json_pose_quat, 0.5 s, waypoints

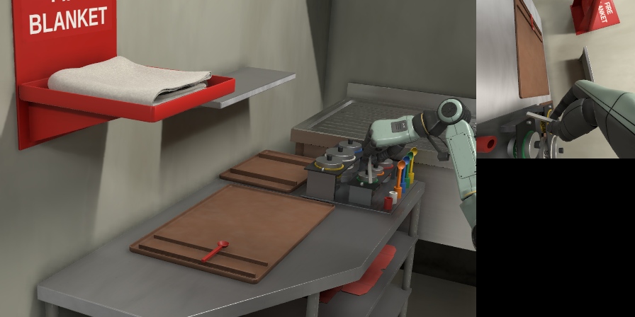R 585 258 144, 62 25 -75, -15 97 20, 0, tips 20 45 149, 22 67 151, 8 54 76, -13 51 67. Base. Camera -1286 713 716, 95 -5 -30, -3 -100 5
{"arm": {"position": [0.585, 0.258, 0.144], "rotation": [0.336, -0.035, 0.934, 0.119], "gripper": 0.000, "thumb": [0.020, 0.045, 0.149], "index": [0.022, 0.067, 0.151], "middle": [0.008, 0.054, 0.076], "ring": [-0.013, 0.051, 0.067]}, "base": [0.000, 0.000, 0.000]}

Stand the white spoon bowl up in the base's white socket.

{"arm": {"position": [0.624, 0.180, 0.118], "rotation": [0.387, -0.076, 0.911, 0.123], "gripper": 0.001, "thumb": [0.022, 0.053, 0.147], "index": [0.024, 0.058, 0.148], "ring": [-0.013, 0.051, 0.068]}}
